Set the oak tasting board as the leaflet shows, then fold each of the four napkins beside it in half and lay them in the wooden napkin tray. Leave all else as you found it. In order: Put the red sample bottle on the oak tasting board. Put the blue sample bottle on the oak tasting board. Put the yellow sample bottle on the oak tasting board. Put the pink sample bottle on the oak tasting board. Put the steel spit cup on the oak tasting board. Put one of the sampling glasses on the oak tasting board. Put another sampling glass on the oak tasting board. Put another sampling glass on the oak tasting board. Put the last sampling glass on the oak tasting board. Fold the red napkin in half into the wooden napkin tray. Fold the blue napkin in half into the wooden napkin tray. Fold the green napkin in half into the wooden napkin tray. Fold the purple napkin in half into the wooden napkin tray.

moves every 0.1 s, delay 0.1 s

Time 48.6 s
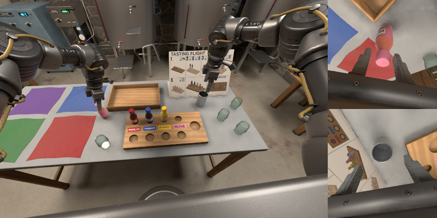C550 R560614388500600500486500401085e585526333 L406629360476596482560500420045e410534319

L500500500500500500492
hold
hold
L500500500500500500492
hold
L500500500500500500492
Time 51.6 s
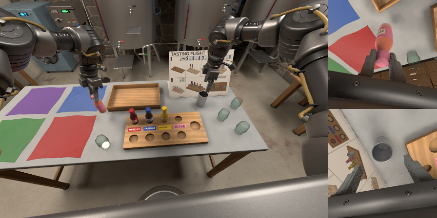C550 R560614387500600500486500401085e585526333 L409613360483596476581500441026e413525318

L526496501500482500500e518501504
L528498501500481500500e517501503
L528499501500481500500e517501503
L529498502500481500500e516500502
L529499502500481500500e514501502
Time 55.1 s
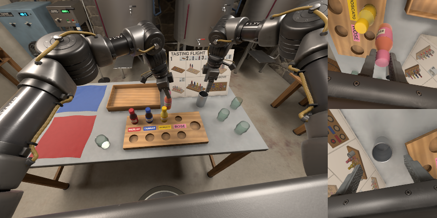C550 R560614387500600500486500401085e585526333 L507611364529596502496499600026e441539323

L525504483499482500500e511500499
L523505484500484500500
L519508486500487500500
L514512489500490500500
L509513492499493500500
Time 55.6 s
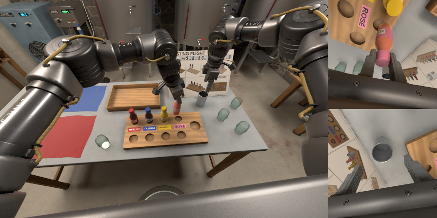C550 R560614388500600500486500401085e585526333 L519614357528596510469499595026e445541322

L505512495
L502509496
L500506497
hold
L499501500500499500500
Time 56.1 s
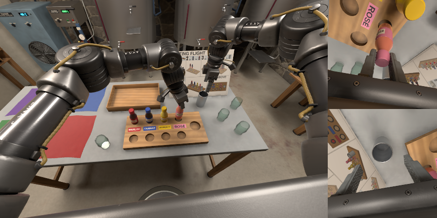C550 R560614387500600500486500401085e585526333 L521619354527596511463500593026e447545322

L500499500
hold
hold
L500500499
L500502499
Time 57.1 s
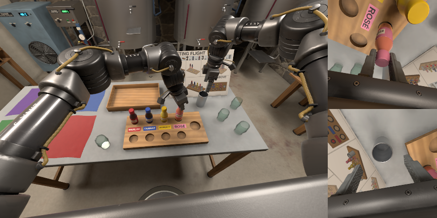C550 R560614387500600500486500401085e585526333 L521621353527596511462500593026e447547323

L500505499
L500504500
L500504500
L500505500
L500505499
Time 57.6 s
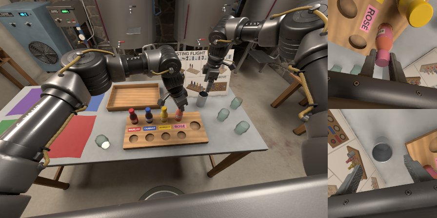C550 R560614387500600500486500401085e585526333 L522624353527596511462500593026e447549323

L500505500
L500504500
L500504500
L500504500
L500499500
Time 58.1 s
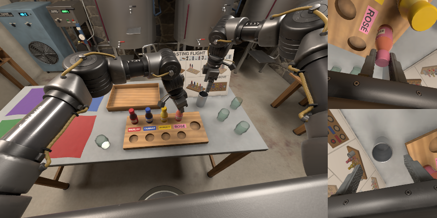C550 R560614387500600500486500401085e585526333 L522626353527596511462500593026e448550323

hold
L500499500
hold
hold
hold
L499499499500500500524
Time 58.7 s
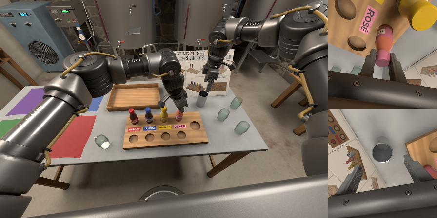C550 R560614387500600500486500401085e585526333 L522626353527596511462500593026e448550323

L499500500
hold
hold
hold
hold
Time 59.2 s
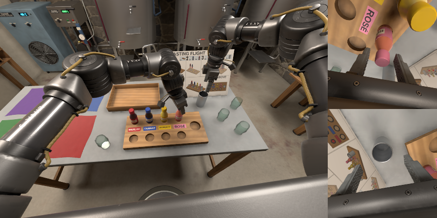C550 R560614388500600500486500401085e585526333 L521626354527596511462500593050e448550323

hold
hold
hold
L500501499
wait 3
R500502500 L499496500
R500504500500500500493 L499492500
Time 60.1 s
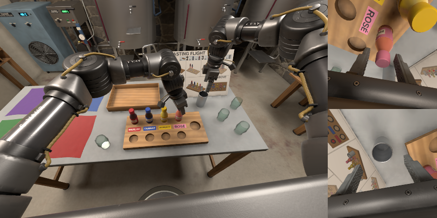C550 R560614388500600500486500401085e585526333 L522626353527596511462500593050e447550323

R500508500 L497486499
R500511500 L496480498
R500517499 L494473497e492481500
R500520499 L493469497500500500535e491471499
R500523499 L488470494500501500500e487468498
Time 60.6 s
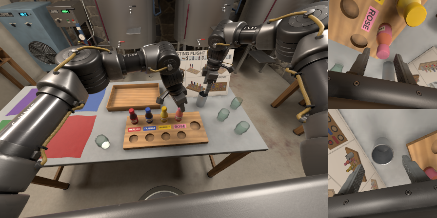C550 R560619388500600500486500401078e585529334 L520619353527596511462500593050e445545323

R500523500 L482473492500502501500e481469497
R500524500e501522503 L472481488499503503500e475474497
R499522501e501520503 L464486486498503504500e471481498
R499523500 L456494483498504504500e465488498
R499522500 L453498482498504504500e462487496
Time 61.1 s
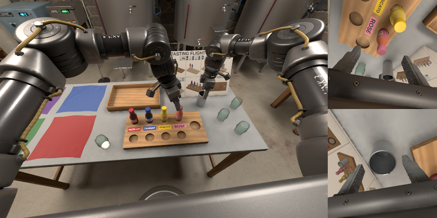C550 R560630388500600500486500401078e585538336 L510607348524596510465499594085e435532322

R499519500 L450500480498505505500e461482493
R500515500 L449500479498505506500e463485492
R500510499 L450500479498505506500e463489491
R500506499 L450501480498505505500
R500503500 L449501480498505505500
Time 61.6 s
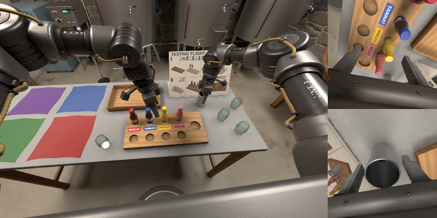C550 R560639388500600500486499401078e585544337 L486607339517598506473499596085e417526319

L449501481498504506500e465488486
L449500480499504506500e468481483
L450499480499505506500e468483482
L450500479498505505500e466489481
L450501480498505505500e466496481
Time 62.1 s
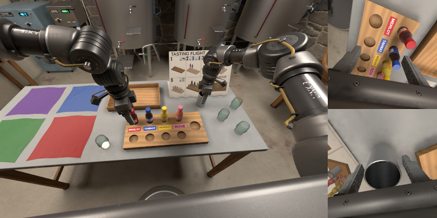C550 R560640388500600500486500401078e585544337 L461607329509600503480499598085e399520311

L452504482499504505500e468499482
L454506483499504505500e471497482
L459511484499503504500e475495482
L463516485e477502484
L467521488
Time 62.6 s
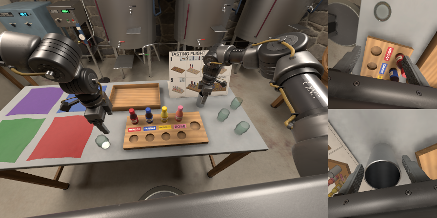C550 R560640388500600500486500401078e585544337 L438610320501600500487500599085e384518302

L470524490
L474523491
L480519493500500501500
L487513495
L492508496
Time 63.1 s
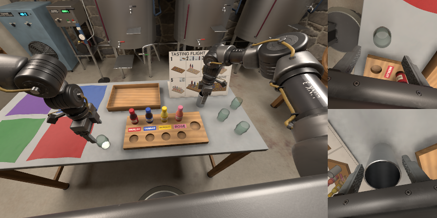C550 R560640388500600500486500401078e585544337 L425620315501600500488500599085e373525296

L496504498
hold
hold
hold
hold
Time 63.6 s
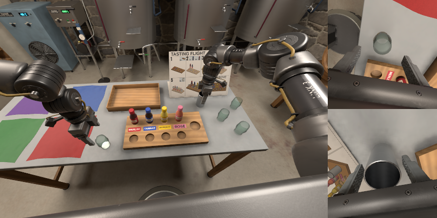C550 R560640388500600500486500401078e585544337 L422622314500600500488500599085e371527295

hold
R500500500500500500494
hold
hold
hold
R500499500500500500494
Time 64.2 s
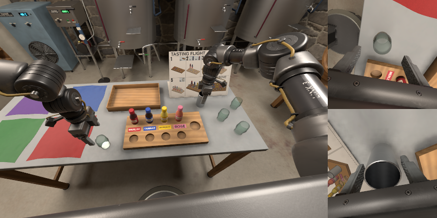C550 R560640388500600500486500401072e585544337 L422622314500600500488500599085e371527295

hold
R500499500500500500494
hold
R500500500500500500494
hold
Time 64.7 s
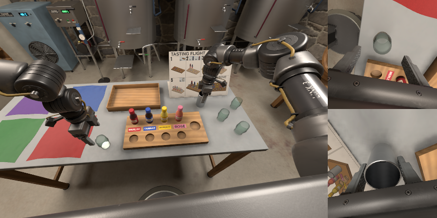C550 R560640388500600500486500401060e585544337 L422622314500600500488500599085e371527295

R500500500500500500494
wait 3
R500498500
R500495500
R500488500
R500483499
R499478497
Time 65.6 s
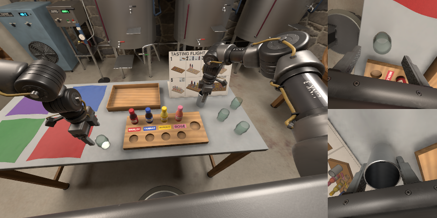C550 R560637388500600500486500401057e585542336 L422622314500600500488500599085e371527295

R498475494
R496476489500499500500
R494480481500498500500
R489487472500497500500
R487492464500496500500
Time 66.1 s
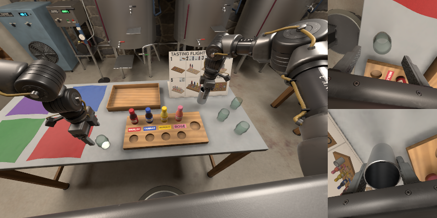C550 R558627382500600500487500401057e591535334 L422622314500600500488500599085e371527295

R484496458500495500500
R483498454499495500500e515493493
R482499452499495500500e512494494
R482500452499495500500e508495496
R483500454500495500500e504499498
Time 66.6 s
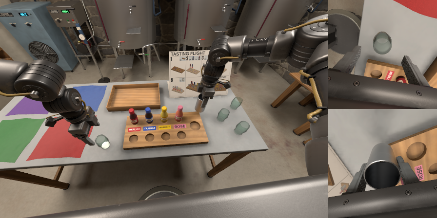C550 R550625361500600500495500400057e598532331 L422622314500600500488500599085e371527295

R484502457499495500500e500499500
R487505464499496500500e498502501
R489507471499497501500e496504502
R492509481500498500500
R495509489
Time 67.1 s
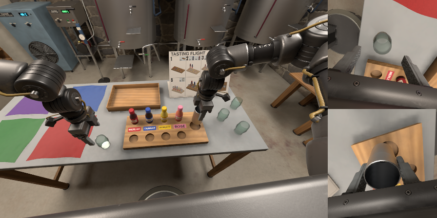C550 R544627344500600500502500400057e598532331 L422622314500600500488500599085e371527295

R498508495500499500500
R500505498
hold
hold
hold
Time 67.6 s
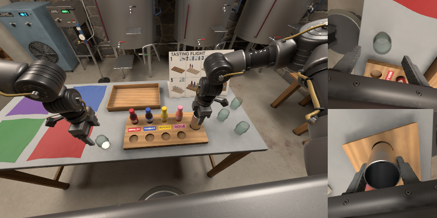C550 R543631341500600500503500400057e597535332 L422623314500600500488500599085e371527295

R500500500
R500501500
R500503500
R500504500
R500505500
R500505500
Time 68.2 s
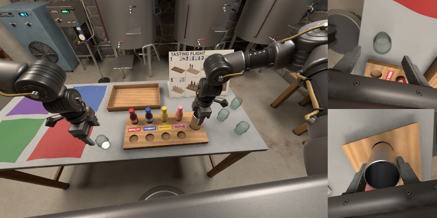C550 R543632341500600500503500400057e597536332 L422623314500600500488500599085e371527295

R500506499
R500505499
R500505500
R500505500
R500505500
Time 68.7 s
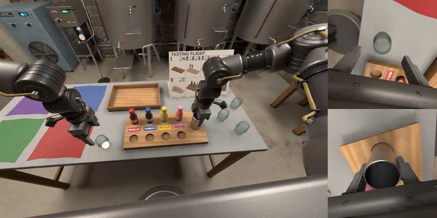C550 R543635341500600500503500400057e596538332 L422623314500600500488500599085e371527295

R500505499
R500505500
R500505499
R500504500
R500499500
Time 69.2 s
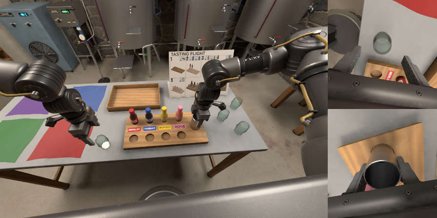C550 R543637342500600500503500400057e596540333 L422623314500600500488500599085e371527296

hold
hold
hold
hold
hold
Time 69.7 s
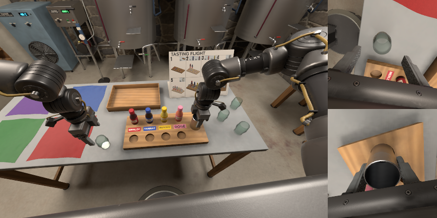C550 R543637341500600500503500400057e596539333 L422623314500600500488500599085e371527295

R500500500500500500523
hold
hold
hold
hold
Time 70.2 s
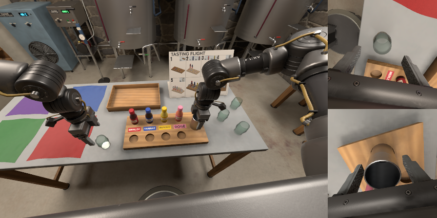C550 R543637341500600500503500400080e596540333 L422623314500600500488500599085e371527295

hold
R500497500 L500502500
R500493500 L500504500500500500495
R500487500 L500508500
R500482499 L500511500
R500475500 L500516499
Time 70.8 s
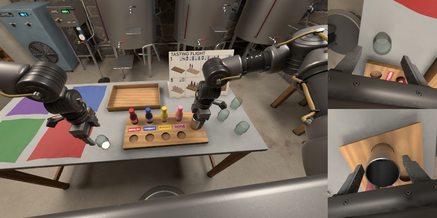C550 R543634341500600500503500400080e597537332 L422625314500600500488500599080e371529296

R501470501 L500519500
R505470502 L500522500
R510474503 L500522500
R519481506500499500500 L500523499
R528488510500498500500e522490487 L501523500
